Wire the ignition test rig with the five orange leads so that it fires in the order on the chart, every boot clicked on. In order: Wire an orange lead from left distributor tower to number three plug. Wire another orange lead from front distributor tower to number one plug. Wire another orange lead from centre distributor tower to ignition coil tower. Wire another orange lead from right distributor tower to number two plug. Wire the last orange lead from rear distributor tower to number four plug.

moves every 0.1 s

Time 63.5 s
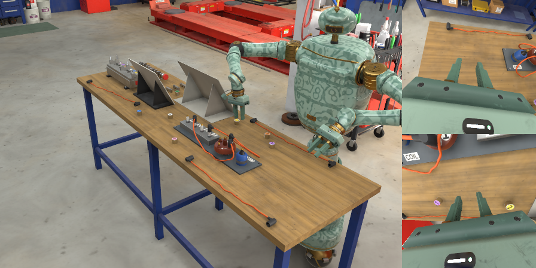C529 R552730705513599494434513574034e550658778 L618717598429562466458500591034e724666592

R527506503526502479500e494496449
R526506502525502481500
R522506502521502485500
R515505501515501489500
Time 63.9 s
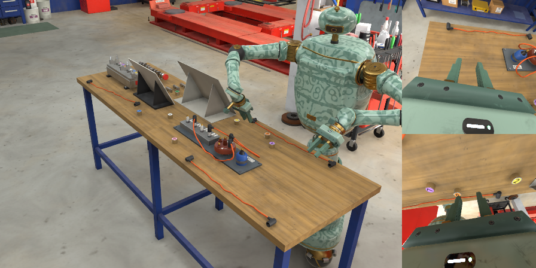C529 R563733706540587527439503579034e549658758 L618717598429562467458500591034e724666592

R509503501509500494500
R504501501504500498500
hold
hold
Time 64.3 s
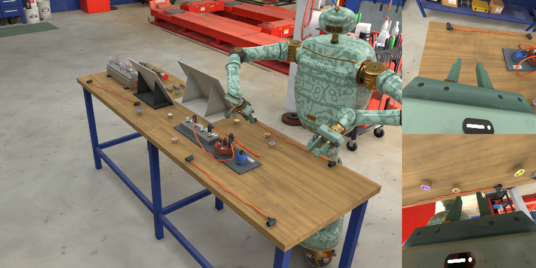C529 R566734706545582535439500579034e550659753 L618717598429562467458500591034e724666592

hold
B497496500
B490490500
B483483500
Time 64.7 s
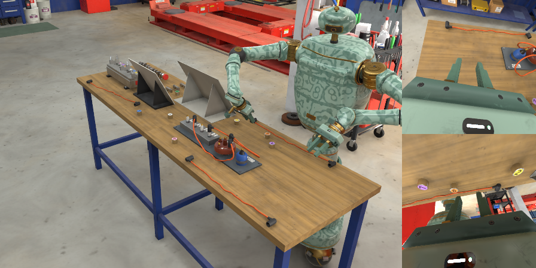C529 R566734710545582535439500579034e550659756 L619718601429562467458500591034e725666595

B478477499
B473472499
B469468500
B467466500
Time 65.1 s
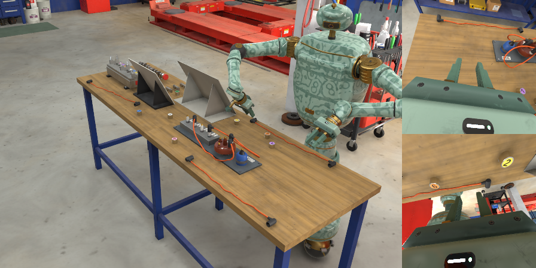C529 R568734728545582535439500580034e552659773 L621717620429562467458500591034e727666612

B467466500
B469467499
B472471499
B477477500
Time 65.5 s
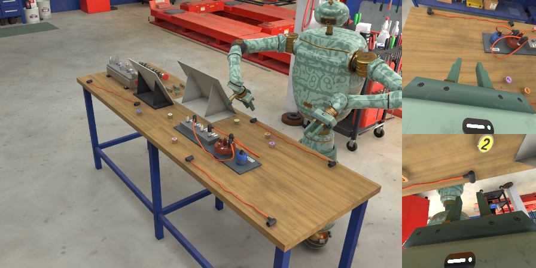C529 R570734746545582534440500580034e555659792 L623717637429561467458500591034e729666631

B484483500
B491490500
hold
hold
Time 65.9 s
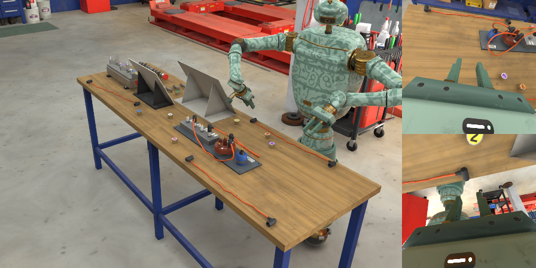C529 R571734752545582534440500580034e555659799 L624717644429562467458500591034e730666638

hold
hold
hold
hold
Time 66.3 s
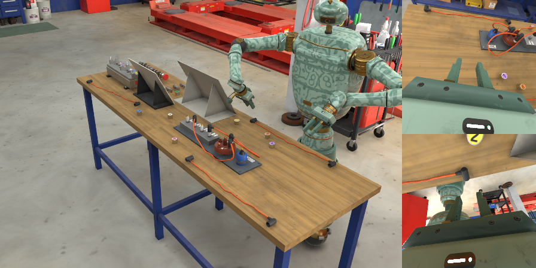C529 R571734752545582534440500580034e555659799 L624717644429562467458500591034e730666638

hold
R500500500500500500509 L501499500501499501509
R500501500 L501499499503497501500
R501505499 L502498495509491503500
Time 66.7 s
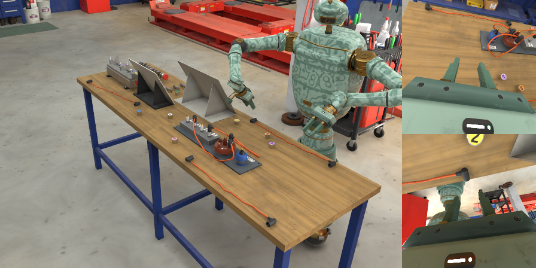C529 R571734752545582534440500580043e555659799 L624717643429562466454496589043e730666638

R501510498 L503496492516485506500
R500514498 L506496491521481509500
R500515499500500499500 L509497491524478510500
R501510500 L510497491524476510500
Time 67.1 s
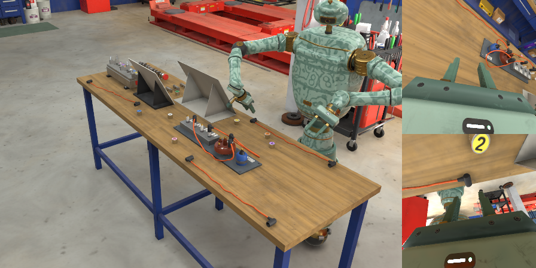C529 R571741751546582535440500580043e556663797 L627716639431564466433462564043e733665639

R501505501 L510498493524476510500
L512500493524476510500
R500500500 L513501493524475510500
L514502494524475511500
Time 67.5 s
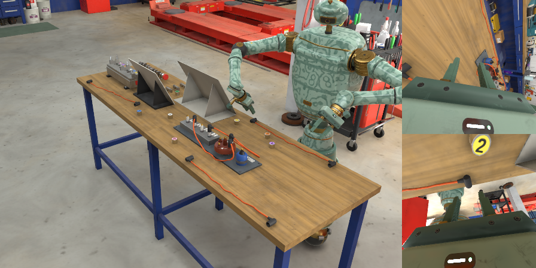C529 R571741751546582535440500580043e556664797 L632716635435567464425436516043e737663640

L513503495523475511500
L514505495523475510500
L515508496523475510500
L516509496522474511500
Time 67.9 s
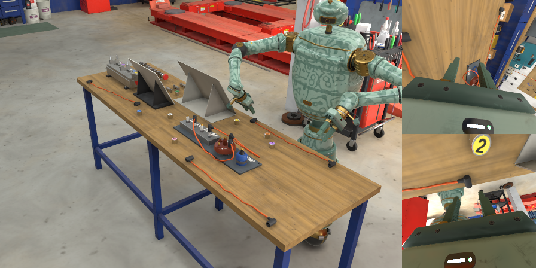C529 R571741751546582535440500580043e556664797 L638719633438570464440428464043e741661642

L516510497522473511500
L517512497522473511500
L517513498521474511500
L518515500521474511500
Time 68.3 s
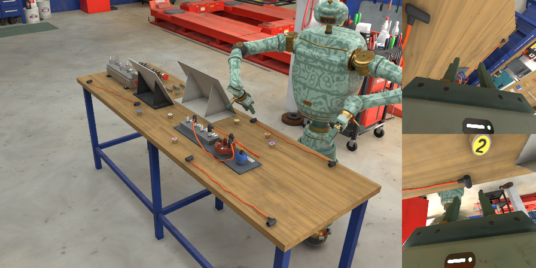C529 R571741751546582535440500580043e556664797 L645724632441571463470438428043e745660644

L518516501521473511500
L519517502521473511500
L520517505520473511500
L521515509520472511500
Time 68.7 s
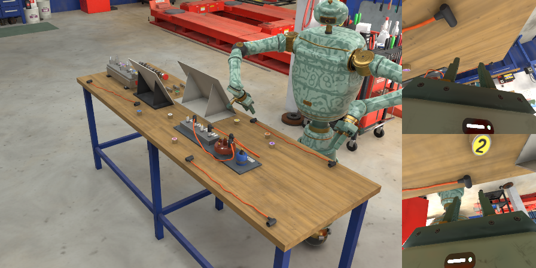C529 R571741751546582535440500580043e556664797 L653731633444574462514463408043e748658646

L522514514520472511500
L521513518518474511500
L520513519515477510500
L514514515511484506500
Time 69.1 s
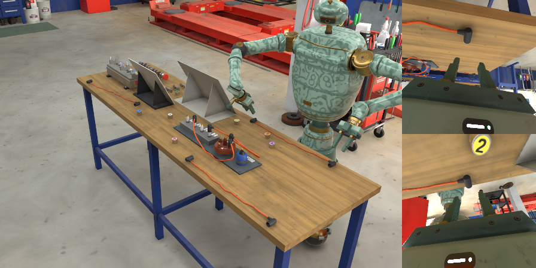C529 R571741751546582534440500580043e556664797 L663738641448576461556496417043e751656648

L507514509506492503500
L503510504502496502500
L501505501
hold
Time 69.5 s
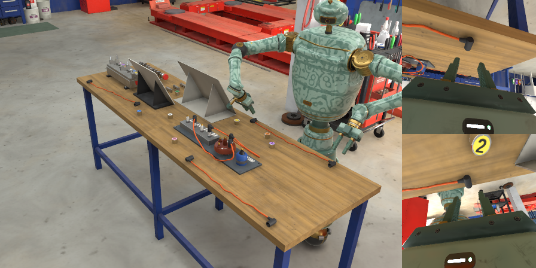C529 R571741751546582535440500580043e556664797 L664742643448576461561500421043e750658647

hold
hold
R502503502 L499503500
R505508503 L496508499501501499500
R509517506 L491517497
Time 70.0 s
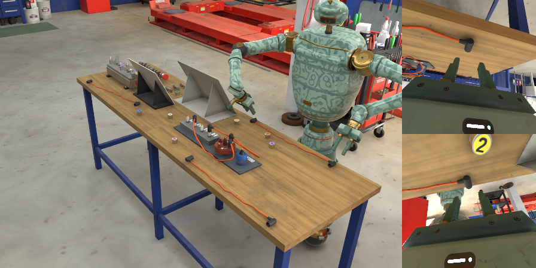C529 R572743752546582535440500580043e556666797 L663743643449577462560500420043e749660647

R511524509500501501500 L488525495
R511524509 L489525495
R510521507 L490521495
R509519506 L492519495e486513495
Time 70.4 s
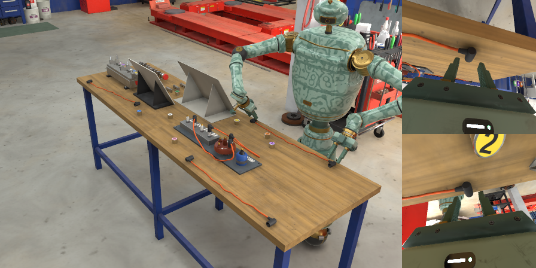C529 R577753755546582534440500580043e557672799 L658754640449577462560500420043e742668644

R507517505 L494516495e488509496
R504512503 L496510496
R502506502 L498505499
L499502500
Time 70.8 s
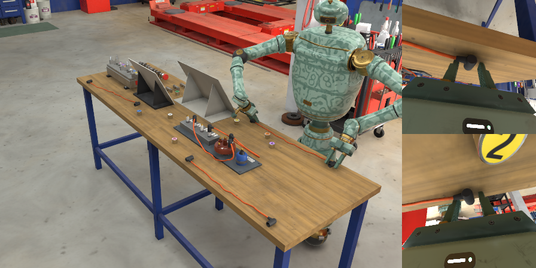C529 R579759757546582534440500580043e558675799 L656759639449577462560500420043e739671642

hold
hold
R499499499500500500460 L500499500500500500460
R499498499500500500460 L500498500500500500460
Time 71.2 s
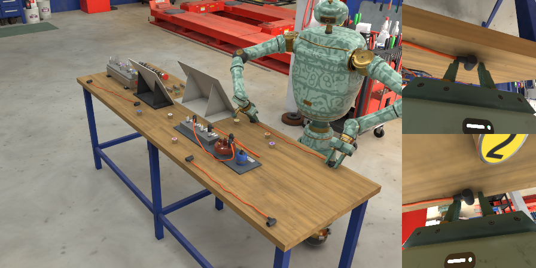C529 R579759757546582534440500580025e558675799 L656759639449577462560500420031e739671643

R499498500500500500475 L500498500500500500469
hold
hold
R501500500
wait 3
R500498500 L500498500
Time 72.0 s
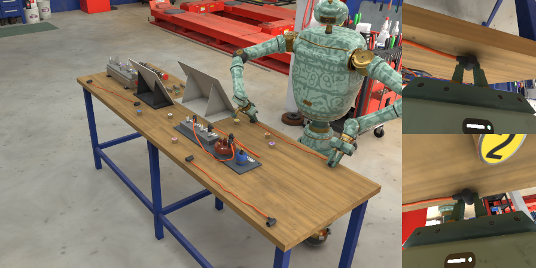C529 R579759757546582534440500580021e558675799 L656759639449577462560500420021e739671642

R500495500 L500495500
R500487500e497489501 L500487501
R500479500 L500479501499501500500
R499470499499500501500 L498470501498503499500
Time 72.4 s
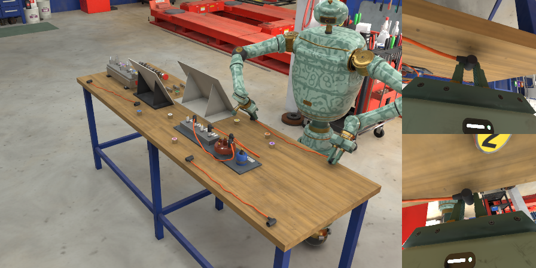C529 R579753756545582534440500580021e557671800 L656753639449577462559500419021e741668643

R497465496498500503500 L493464501496507497500
R494464490496500506500 L486462501491513494500
R491464485494500509500 L480462502487519492500
R489466481492500511500 L475464502485524491500
